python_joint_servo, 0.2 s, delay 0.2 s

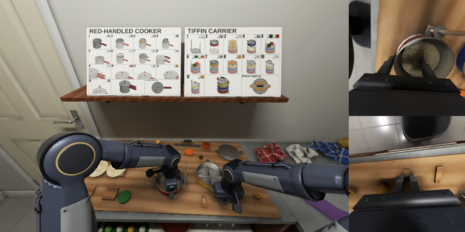R joints 9 16 12 125 -33 46 30, 350 -222 25, 0 0 -100, 4 100 0, 15. L joints -25 36 8 104 -27 54 -30, 404 19 42, 1 0 -100, 99 15 1, 70. Torso joints 435. Base. Head 0 31. Camera 62 -1 652, 86 0 -51, 0 -100 0
right.servo_j([0.160, 0.277, 0.215, 2.181, -0.584, 0.796, 0.520])
right.gripper.move(0.015)
left.servo_j([-0.440, 0.637, 0.136, 1.819, -0.480, 0.935, -0.530])
left.gripper.move(0.070)
torso.move(0.435)
base.move(0.000, 0.000, 0.000)
head.move(0.001, 0.537)

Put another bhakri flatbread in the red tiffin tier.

right.servo_j([0.160, 0.277, 0.215, 2.180, -0.583, 0.798, 0.519])
right.gripper.move(0.000)
left.servo_j([-0.442, 0.651, 0.137, 1.805, -0.477, 0.940, -0.530])
head.move(-0.002, 0.540)
